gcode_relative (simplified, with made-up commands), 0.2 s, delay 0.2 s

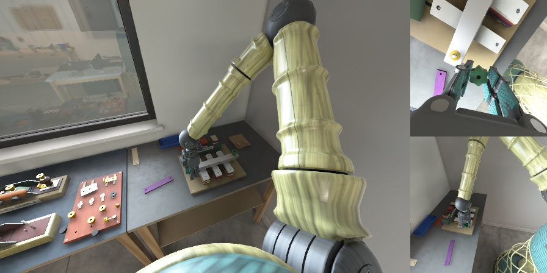R 569 -263 110, 0 0 -100, -100 -1 0, 34. Base. Camera 121 -47 758, 65 -43 -63, -55 -83 0

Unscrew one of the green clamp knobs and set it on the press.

G91 G1 X-2.2 Y1.0 Z-27.3 A0.0 B0.0 C-1.6 S24.9
